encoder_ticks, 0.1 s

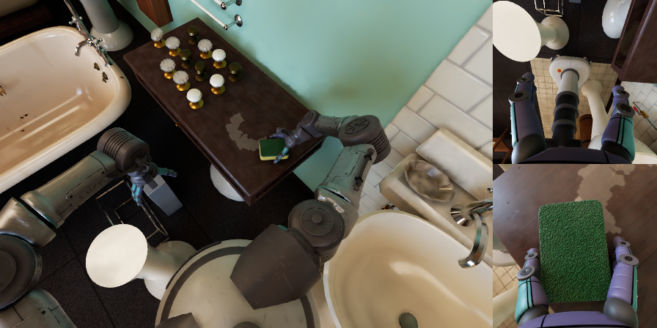R joints 77 79 54 72 -18 -42 -18, 292 -394 709, 37 48 -80, 79 -61 0, 83, tips 0 -48 97, 8 47 98, -8 47 98. L joints 116 5 69 86 118 75 -17, 325 -21 913, 0 0 -100, 0 -100 0, 83, tips 0 50 96, 8 -49 97, -8 -49 97. Torso joints 248. Camera 28 -41 1466, 34 -29 -90, -65 -76 0
2929,2947,2662,2865,1845,1573,1840,83,0,-48,97,8,47,98,-8,47,98,3371,2102,2838,3030,3393,2906,1854,83,0,50,96,8,-49,97,-8,-49,97,248

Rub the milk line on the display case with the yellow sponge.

2929,2947,2662,2865,1845,1573,1840,83,0,-50,96,8,50,96,-8,51,96,3371,2102,2837,3030,3393,2906,1854,83,0,50,96,8,-49,97,-8,-49,97,248
